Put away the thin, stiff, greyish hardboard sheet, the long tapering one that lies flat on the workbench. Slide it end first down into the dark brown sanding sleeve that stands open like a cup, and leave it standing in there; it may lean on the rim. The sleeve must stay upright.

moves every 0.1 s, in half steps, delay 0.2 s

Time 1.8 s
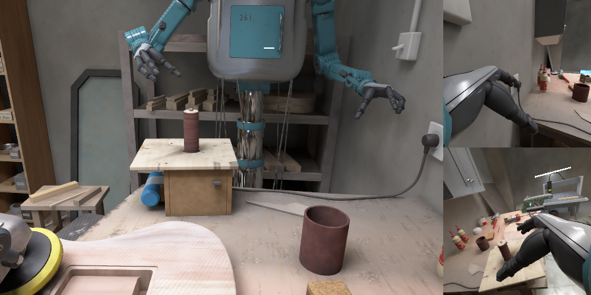C519 R465523462575556465463493407096t515488623i521606624m504606625e428509573 L620550479463564432438538569096t515512623i521394624m504394625e615519600

hold
Lm500502500
Li498500500m500519499
Li496500500m500544485
Li495500500m501555462
Lm502541456
Li498500500m502518469
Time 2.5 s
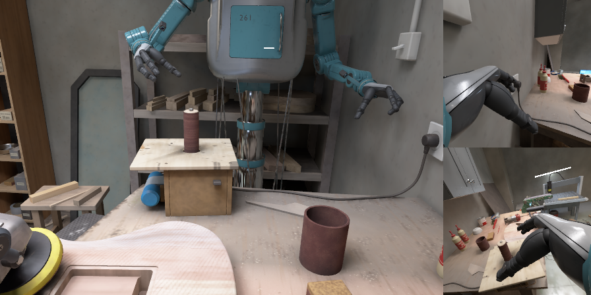C519 R465523462575556465463493407096t515488623i521606624m504606625e428509573 L620550479463564432438538569080t515512623i518394624m504439609e615519600

Lm501504487
Lm500501494
Li499501500m500500495
R490500503500502500500 L487496490503502496500t500494501i499506501
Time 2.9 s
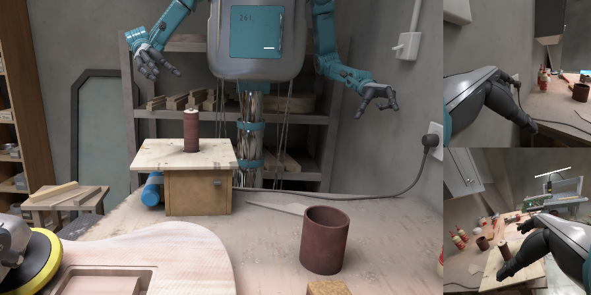C519 R465523462575556465463493407096t515488623i521606624m504606625e428509573 L620550479463564432438538569072t515512623i516395624m506456578e615519600

R471500506500506500500 L469488477503506490500t500489501i500511501
R454500510500512500500 L451480463506512487500t500488501i500514498
R444502512500514500500 L440476455510514483500t500489499i500513493
R437500515500516500500 L435468446512518484500t500489493i500513485e496514441
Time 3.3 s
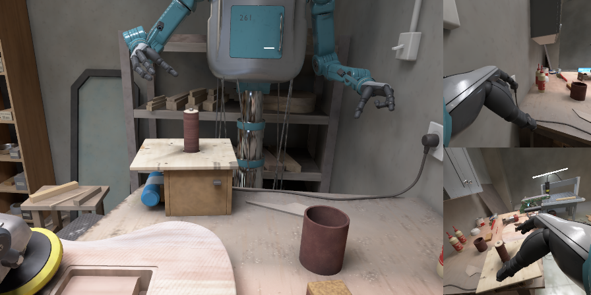C519 R459523463574556462459493409096t515488623i521606624m504606625e427509575 L615548475464568436444539573055t515502624i515407625m506456574e613521596

R431500515500516500500 L427462441514520484500t500488485i501512485e512510427
R427500516500518500500 L428458439516522484500t500489484i501509490e516506413
R423502519500520500500 L428456437516522486500t501491489i501503497e512502403
R420500523500520500500 L428452437518524488500i500501499
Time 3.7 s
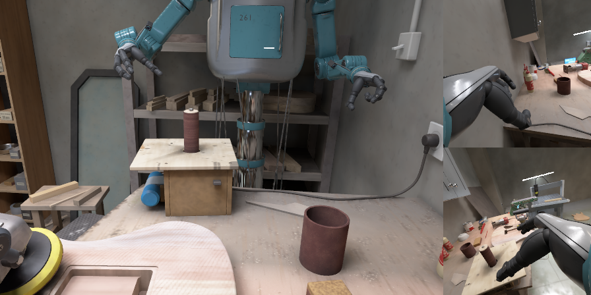C519 R447523466570556455450493414096t515488623i521606624m504606625e424507580 L602542465465577446457538582034t516488614i516423609m506456574e612523585

R422500525500520500500 L428450437520526491500
R425500530500520500500 L430448438519526493500i500501500
R427502534500520500500 L432446438519528493500
R430502537500520500500 L434442438519528495500
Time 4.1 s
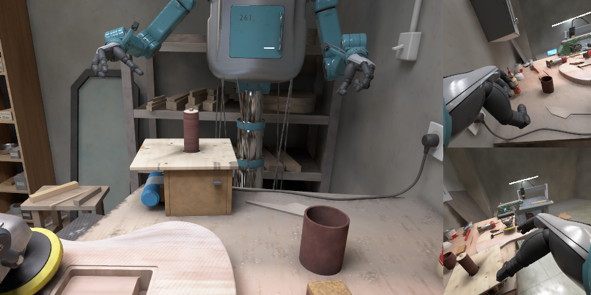C519 R430523470562556445438493422096t515488623i521606624m504606625e422505587 L586532453464586463475529592026t516482607i516425607m506456574e614522563

R436500537500518500500 L438442439519528497500
R443500534500516500500 L441446443516528498500
R449500531500514500500 L448450450514526500500
R456500526500512500500 L458458458512522500500
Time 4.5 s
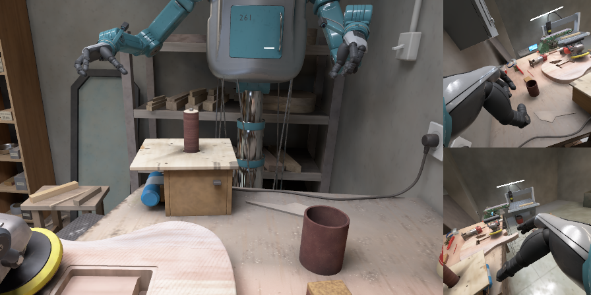C519 R415523478554555437428493431096t515488623i521606624m504606625e422503595 L573521440462591483496516599025t517481607i516425608m506456574e613513538

R465500521500510502500 L466464467510516499500
R476500515500508502500 L477476479506510501500
hold
L498498498
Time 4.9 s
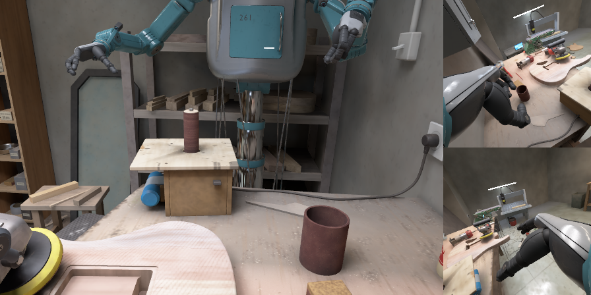C519 R406523483548556432422492438096t515488623i521606624m504606625e423503600 L564512432460592498511507599025t517481607i516425608m506456574e607500520

L502500500500500500500
hold
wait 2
R500502500 L500502500
R500506500 L500506500
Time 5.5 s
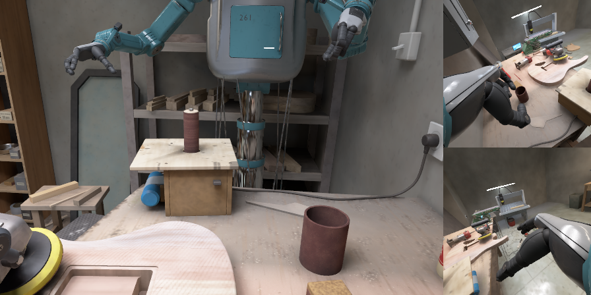C519 R406523483548556432422492438096t515488623i521606624m504606625e423503601 L564512432460592498511507599025t517481607i516425608m506456574e607500519

R500512500e500514498 L500514500e498514500
R500520500e502526498 L500522500e498524498
R500528500e502536498 L500530500e500532498
R500536500e502540498 L500534498e500536498
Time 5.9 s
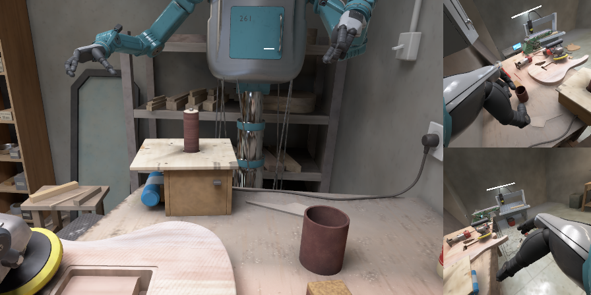C519 R406526483548556432422492438096t515488623i521606624m504606625e423506600 L564515432460592498511507599025t517481607i516425608m506456574e607503520

R500544500e503544496 L500542498e500542498
R500550500e505546497 L500550500e500546500
R500550500e505544497 L500552500e502546502
R500544500502500500500e502542498 L500546500e502544500
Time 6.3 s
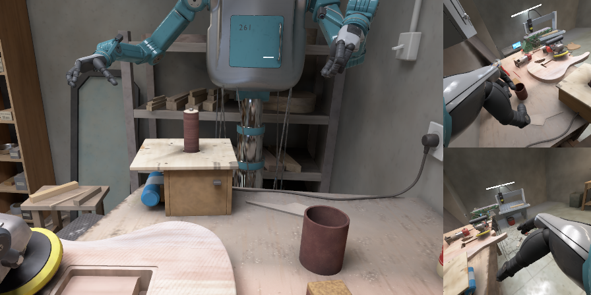C519 R406535483548556432422492438096t515488623i521606624m504606625e424515600 L564523432460592498511507599025t517481607i516425608m506456574e607511519

R500544500e500542498 L500542500e500544498
R500544500e500544498 L500542500e500546498
R498544500e502544498 L500544500e500546498
R500540500e502542498 L500540500e503544496
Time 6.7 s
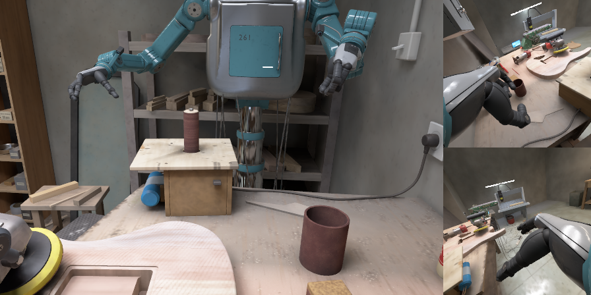C519 R406545483548556433422492438096t515488623i521606624m504606625e425524600 L564533432460592498511507599025t517481607i516425608m506456574e607521519

R500540500e502542498 L500542500e503544496
R500540500e500542500 L500542500e501544496
R500544500e500542498 L500544500e501546496
R500544500e500542498 L500542500e501546496
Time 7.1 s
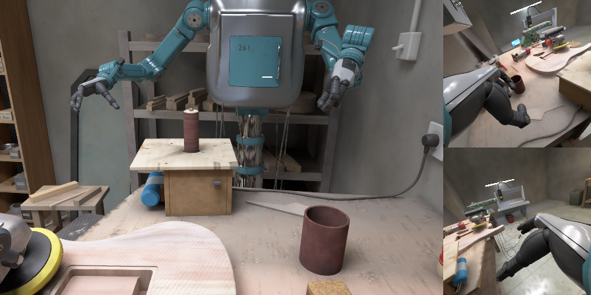C519 R406553483548556433422492438096t515488623i521606624m504606625e425533600 L564542432460592498511507599025t517481607i516425608m506456574e607531519

R500542500e502542498 L500540500e503544496
R500540500e502540498 L500540500e503544496
R500540500e500540498 L500540500e501544496
R500540500e500540500 L500540500e501544494
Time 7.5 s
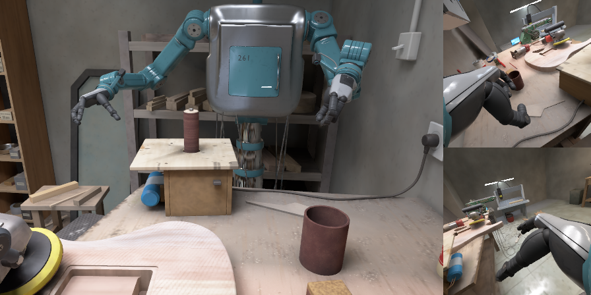C519 R406561483548556433422492438096t515488623i521606624m504606625e425539599 L564550432460592498511507599025t517481607i516425608m506456574e608538519

R500542500e500542498 L498544500502500500500e503546494
R500546500e502544498 L500546500e503548496
R500544500e502542498 L500544500e501548496
R500540500e500540498 L500540500e503546496
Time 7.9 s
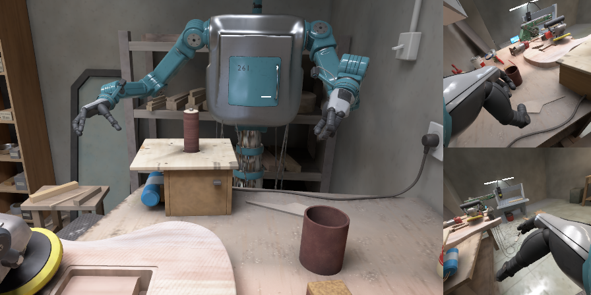C519 R406572483548556433422492438096t515488623i521606624m504606625e426550599 L564560432460592499511506599025t517481607i516425608m506456574e608550518

R500540500e500540498 L500542500e503546496
R500542500e502540498 L500542498e503548496
R500542500e502540498 L500542498e503548496
R500542500500500498500e502540498 L500540500e503548496
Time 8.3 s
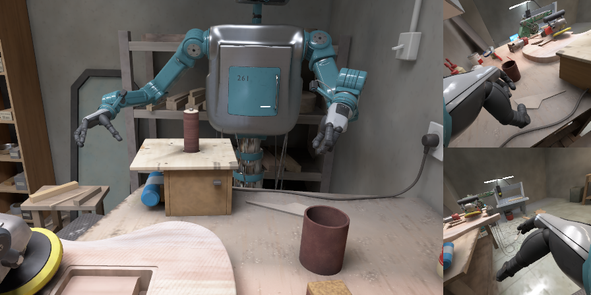C519 R406580483548556433422492438096t515488623i521606624m504606625e426559599 L564569432460592499511506599025t517481607i516425608m506456574e609560517

R500540500e500540498 L500540500e503548494
R500542500e502540498 L500544500e505550495
R500542500e502540498 L500542500e505550495
R500544500e502540498 L500542500e505550497
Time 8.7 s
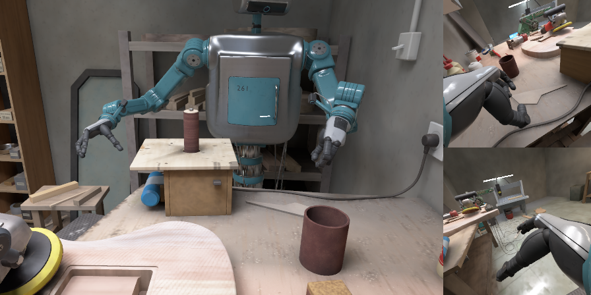C519 R406589483548556433422493438096t515488623i521606624m504606625e426567599 L564578432460592499511506599025t517481607i516425608m506456574e609570516

R500542500e502540498 L500542500e505548495
R500540500e504540499 L500540500e505548495
R500534500e502538500 L500532500e503546492
R500526500e502534500 L500524500e503542490
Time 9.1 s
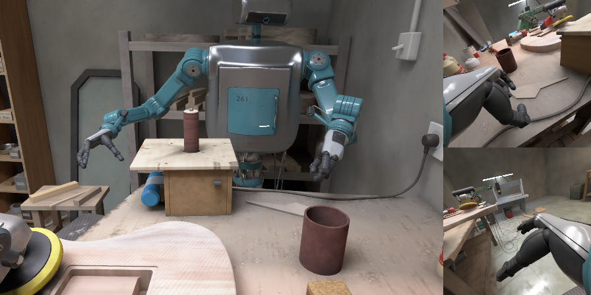C519 R406598483548556433422493438096t515488623i521606624m504606625e427576599 L564587432460592499511506599025t517481607i516425608m506456574e610581515

R500518500e502524500 L500518502498500500500e503530494
R500508500498500500500e502514500 Le504514499
hold
hold
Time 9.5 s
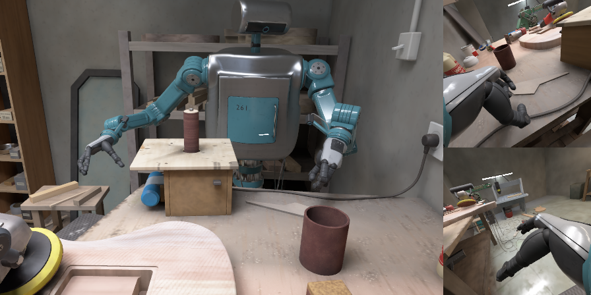C519 R406602483548556432422493438096t515488623i521606624m504606625e427581599 L564590432460592498511507599025t517481607i516425608m506456574e611587513

hold
hold
hold
L478510487504508501500
L453518475510516501500
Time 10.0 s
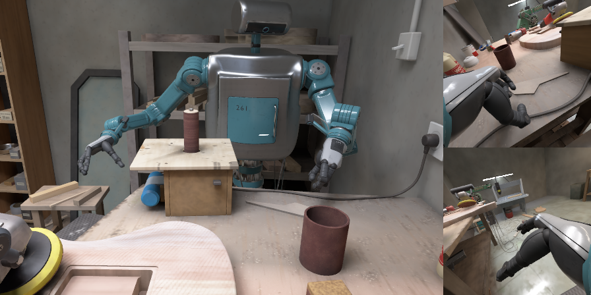C519 R406602483548556432422493438096t515488623i521606624m504606625e427581599 L564590432460592498511507599025t517481607i516425608m506456574e611587513

L432520466512522504500
L422518465510522503500e468460453
L422518469507522505500e480452453
L427518474505520505500e484452459
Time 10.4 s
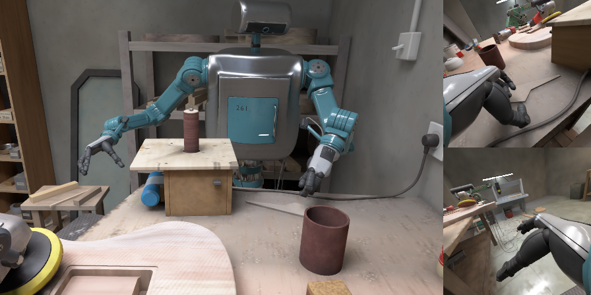C519 R406602483548556432422493438096t515488623i521606624m504606625e427581599 L551594426459591510525500597025t517481607i516425608m506456574e604581505

L443522478501516504500e482464471
L458524484497512504500e480480483
L479516493497508504500
L492506497
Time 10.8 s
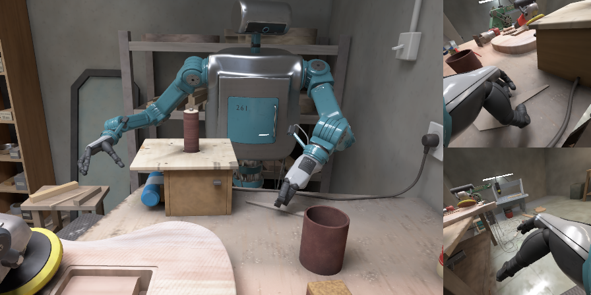C519 R406602483548556432422493438096t515488623i521606624m504606625e427581599 L538599422459589517537499593025t517481607i516425608m506456574e600573498

hold
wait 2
L500502500
L500506500500498500500
L500510502
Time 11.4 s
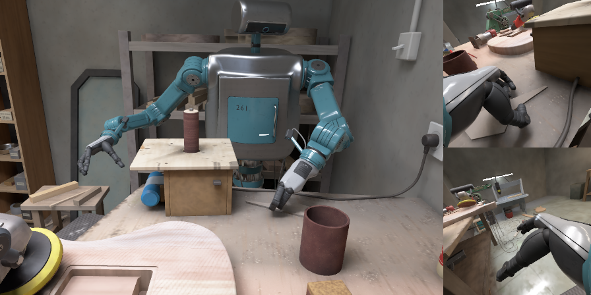C519 R406602483548556432422493438096t515488623i521606624m504606625e427581599 L537599421458589517539500592025t517481607i516425608m506456574e600573498

L500512502
L502512500
L500512500
L500510500
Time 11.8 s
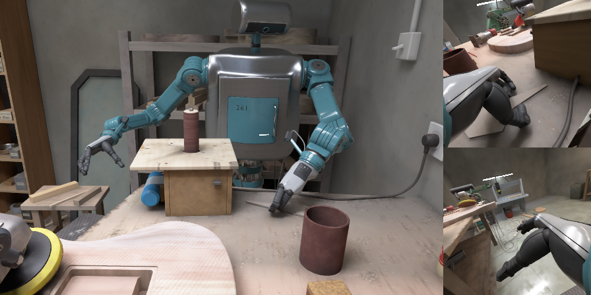C519 R406602483548556432422493438096t515488623i521606624m504606625e427581599 L537601422458589517538500593025t517481607i516425608m506456574e600574499

L500510500
L500512500
L500500500
Lt500499500
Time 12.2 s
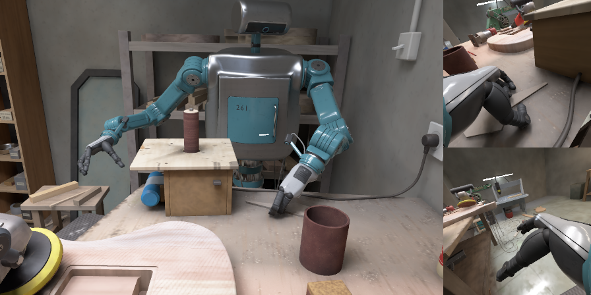C519 R406602483548556432422493438096t515488623i521606624m504606625e427581599 L537603422458589517538500593025t517481607i516426608m506456574e599574499

Li500499500
hold
hold
hold
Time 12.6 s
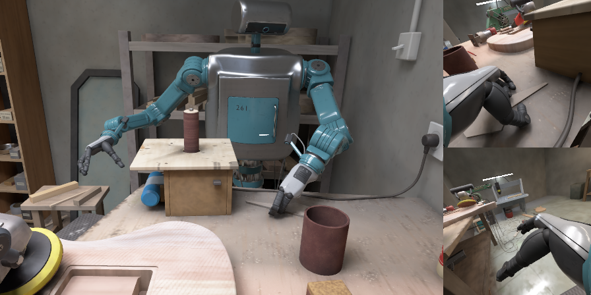C519 R406602483548556432422493438096t515488623i521606624m504606625e427581599 L537603422458589517538500593025t517481606i516426608m506456574e599574499

Lt500498500i500503500
Lt500496500i500505500
hold
Li501505500
Li501505500
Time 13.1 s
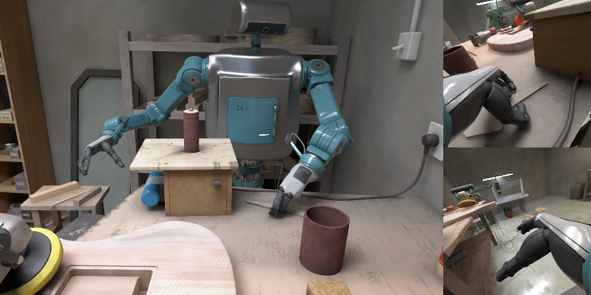C519 R406602483548556432422493438096t515488623i521606624m504606625e427581599 L537603422458589517538500593020t517477606i517429607m506456574e599574499

Lt500498500i500505500
Lt500497500i500505500
Lt500496500i500505500
Lt501496500i501505500
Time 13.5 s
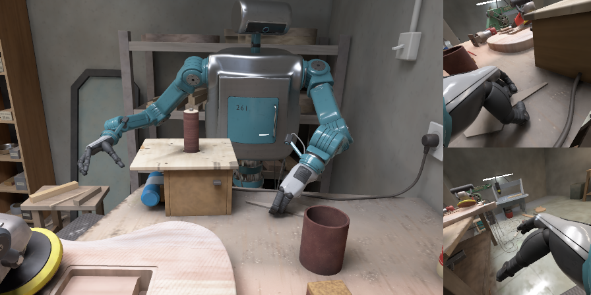C519 R406602483548556432422493438096t515488623i521606624m504606625e427581599 L537603422458589517538500593014t517475606i517435608m506457574e599574499

Lt501496500i501505500
Lt500501500i500501500
L500502500t500499499i500502499m500500499
Lt500496498i501505497m500500497
Lt500493497i501507496
L500502500m500500497
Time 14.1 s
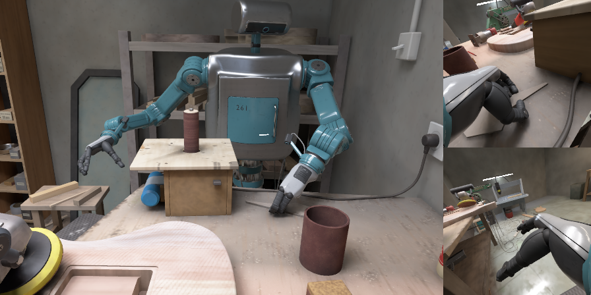C519 R406602483548556432422493438096t515488623i521606624m504606625e427581599 L537603422458589517538500593010t517473606i518439608m506457573e599574499

L500504500t500492497i501509496m500500497
Li502510496m500500497
Lt500492496m500500497
Li502511495m500500497
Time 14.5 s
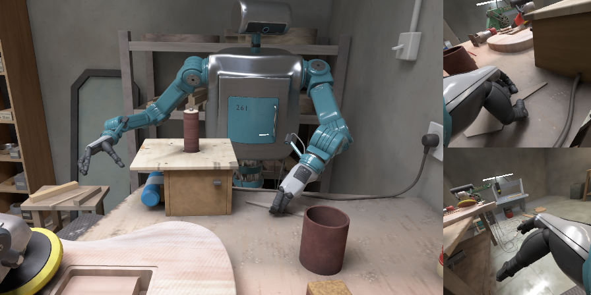C519 R406602483548556432422493438096t515488623i521606624m504606625e427581599 L537602422458589517538500593009t518471607i518438608m506456569e599574499

Lm500500497
Lm500500497
L500498500
L502482498502496502500i502510495m500499498
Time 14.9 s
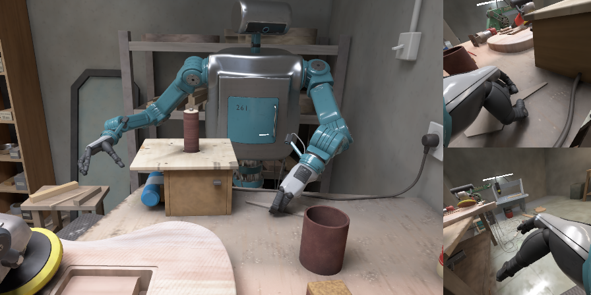C519 R406602483548556432422493438096t515488623i521606624m504606625e427581599 L537602422458589517538500593009t518471607i518438608m506456565e599574499

L504462499503490507500t500494497i502509496
L508442497504484513500t500496498i501507497
L513430494504480515500t500497498i501506497e523490497
L520424491505474519500
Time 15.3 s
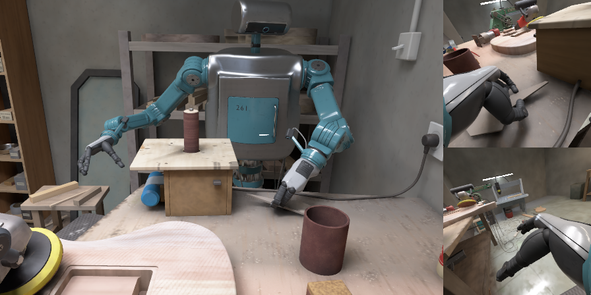C519 R406602483548556432422493438096t515488623i521606624m504606625e427581599 L538595421453587516532500595009t517471607i518438609m506455563e601574499

L524426487505470523500
L526430486505470525500
L527434482503468523500t500496497i501507497
L525434479501466520500t500495496i501508496
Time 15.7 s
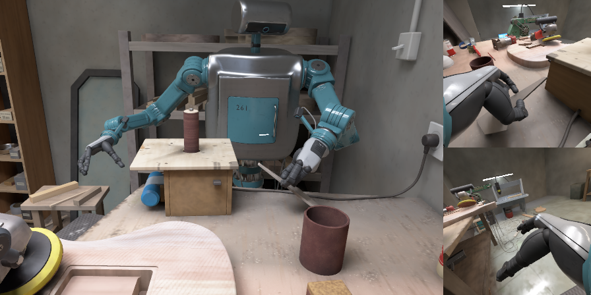C519 R406602483548556432422493438096t515488623i521606624m504606625e427581599 L542580418437578507512500599009t518471607i518438608m506455563e605573499

L521432481499466520500t500494496i501509496
L515430480497464518500t500493496i501510495
L511432477498464516500
L508432475498462514500e492480485
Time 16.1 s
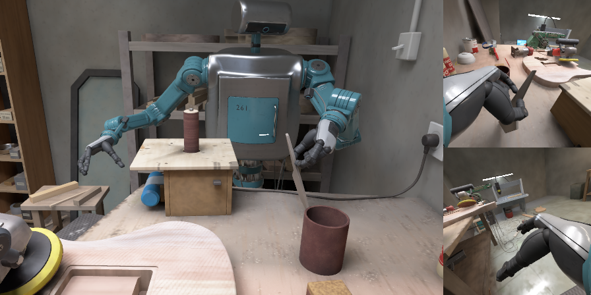C519 R406602483548556432422493438096t515488623i521606624m504606625e427581599 L546565413427568490486500599009t518471607i518438609m506455563e605572498

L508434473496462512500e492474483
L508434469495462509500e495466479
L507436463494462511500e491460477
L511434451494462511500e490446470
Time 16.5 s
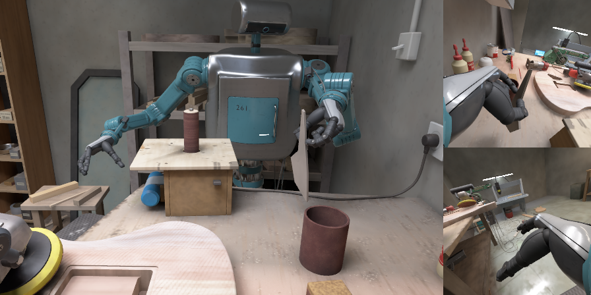C519 R406602483548556432422493438096t515488623i521606624m504606625e427581599 L548550407427561468460500592009t518471607i518438609m506455563e603567495

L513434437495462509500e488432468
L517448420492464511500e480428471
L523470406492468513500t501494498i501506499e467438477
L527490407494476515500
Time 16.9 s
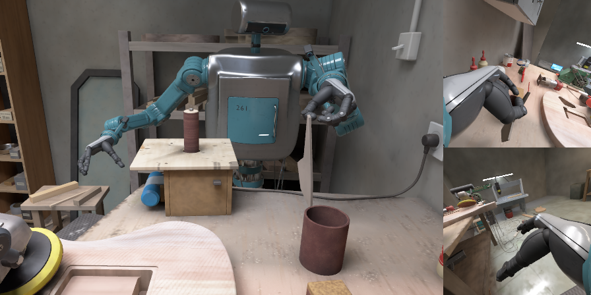C519 R406602483548556432422493438096t515488623i521606624m504606625e427581599 L551537393434553447437499577000t518465604i519447604m506455563e600554488

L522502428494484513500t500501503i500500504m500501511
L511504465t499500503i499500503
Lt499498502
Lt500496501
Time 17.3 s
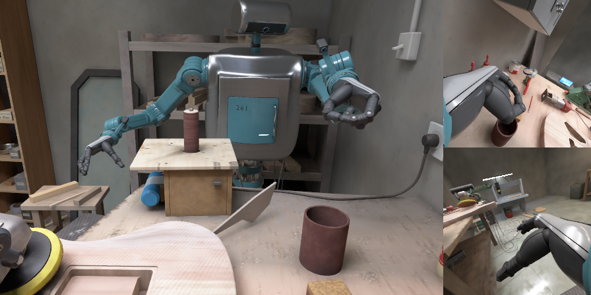C519 R406602483548556432422493438096t515488623i521606624m504606625e427581599 L556535378437545437428496569000t518463606i519448607m506457571e594546486

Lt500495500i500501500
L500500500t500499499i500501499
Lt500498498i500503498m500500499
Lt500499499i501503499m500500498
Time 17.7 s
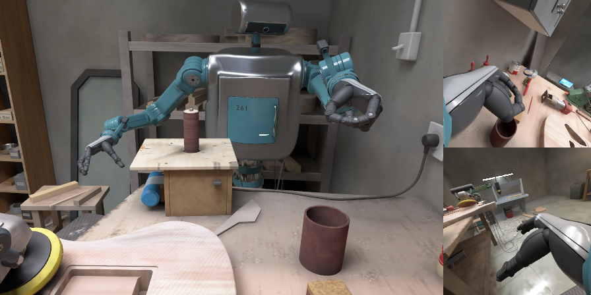C519 R406602483548556432422493438096t515488623i521606624m504606625e427581599 L556535378437545437428497569000t518460607i519448608m506457574e594546486

Lt505497501i499496504m500500501
Lt528484500i497469513m499495525
Lt541469491i500433506m497459552
Lt539457479i506424490m495405536
Lt518453469i508445480m498401505
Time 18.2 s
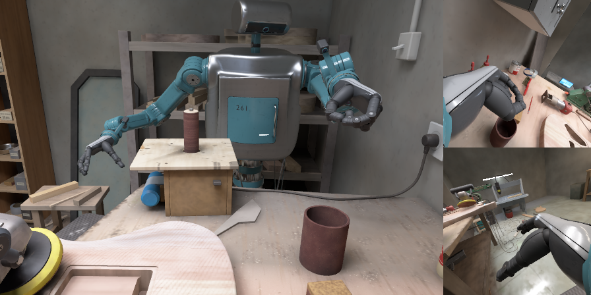C519 R406602483548556432422493438096t515488623i521606624m504606625e427581599 L556535378437545437428497569000t535453609i517430619m507456589e594546486

Lt496462472i508472481m503435481
Lt490478482i504493494
Lt492493495i500505505
Lt498510508i492534523m500526514
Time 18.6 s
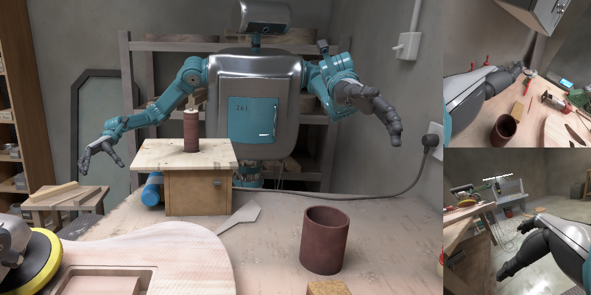C519 R406602483548556432422493438096t515488623i521606624m504606625e427581599 L556535378437545437428497569028t562400576i525360601m503354609e594546486

Lt493526514i490565526m500579511
Lt482540512i494574516m501598474
Lt470546499i499557502m502571452
Lt473534494
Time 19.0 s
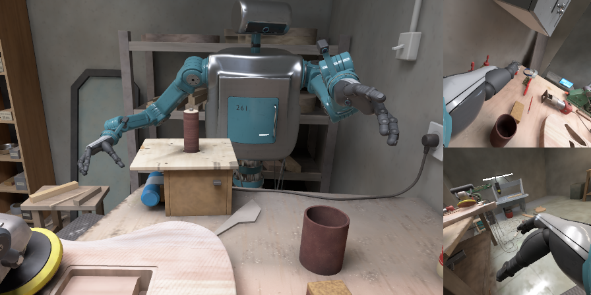C519 R406602483548556432422493438096t515488623i521606624m504606625e427581599 L556535378437545437428497569003t555407583i518393623m504386624e594546486

Lt485519495i500509498
Lt494506497i500503499m500501495
Lt497504499i500502500m500500498
L494514511503504496500t497503499
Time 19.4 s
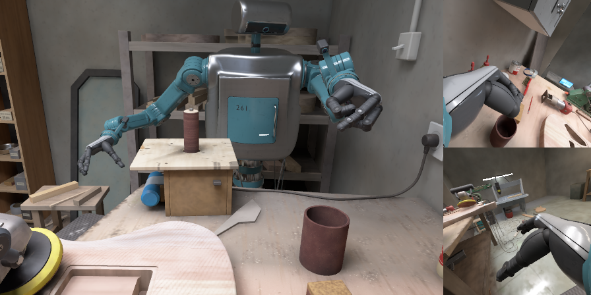C519 R406602483548556432422493438096t515488623i521606624m504606625e427581599 L556535378437545437428497569000t524452582i517448625m506456576e594546486

L486532524503510492500i500503499
L481550536506516489500
L474560543506518487500
L467568548506520485500i500501500
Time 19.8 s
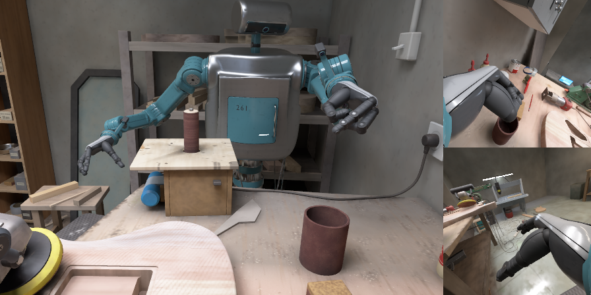C519 R406602483548556432422493438096t515488623i521606624m504606625e427581599 L554539381436548439430498571000t521455581i517450625m506456574e595549487

L463574549506520483500i500502500
L459576551508522483500i500501500
L457578550508522483500e514536518
L457578550508522483500i500499500e512530516
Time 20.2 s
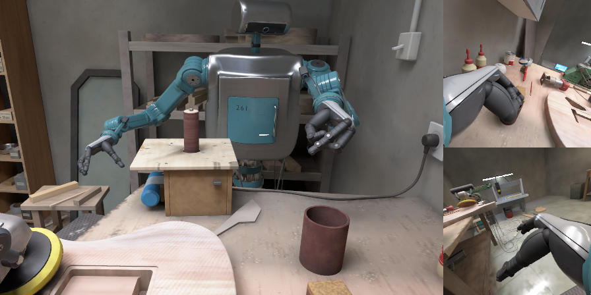C519 R406602483548556432422493438096t515488623i521606624m504606625e427581599 L547555392435559452442502581000t521456580i517453624m506456574e599562491

L455578550508522483500
L453578548508522483500
L451576548509524481500
L453574546509526481500i500498501
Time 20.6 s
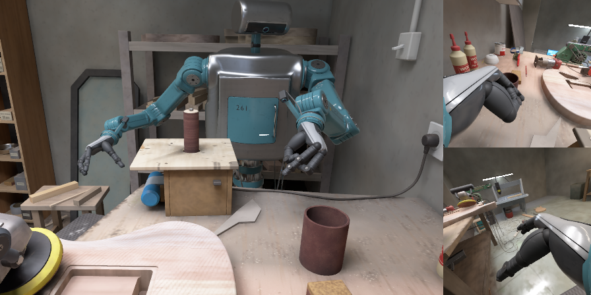C519 R406602483548556432422493438096t515488623i521606624m504606625e427581599 L539570402436568464454503589000t521456580i518454624m506456574e601567494

L456572542509526479500
L461562535509524481500
L470550528508520483500
L479534519508518487500
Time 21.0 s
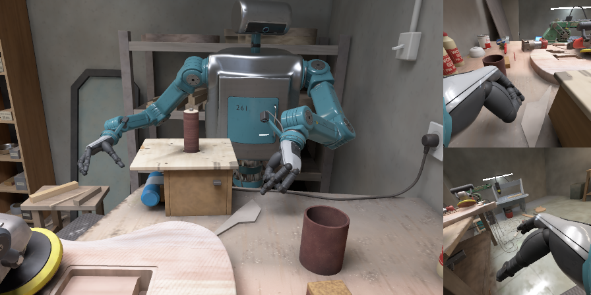C519 R406602483548556432422493438096t515488623i521606624m504606625e427581599 L528588413443580482473503596000t521456580i518453624m506456574e598571497

L486522512506514489500
L493512505503508494500
L498504502
hold
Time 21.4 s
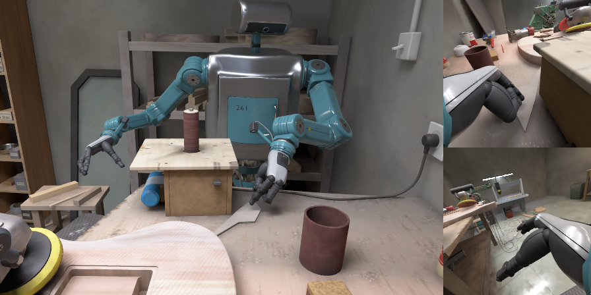C519 R406602483548556432422493438096t515488623i521606624m504606625e427581599 L524595417449585492485500599000t521456580i518453624m506456574e596571496

hold
L500502500
L500506500
L500510500
L500510500
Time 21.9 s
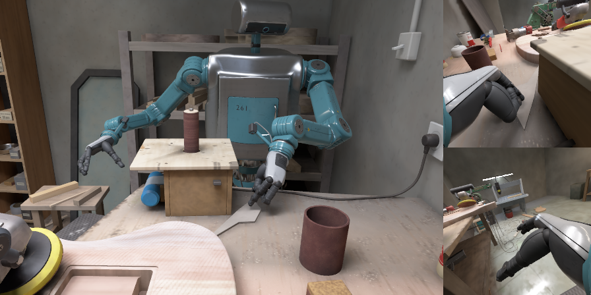C519 R406602483548556432422493438096t515488623i521606624m504606625e427581599 L524595417449585492485500599000t521456580i518453624m506456574e596571496

L500510500500500498500
L500510500e504496499
L500510500
L502512500i499499500
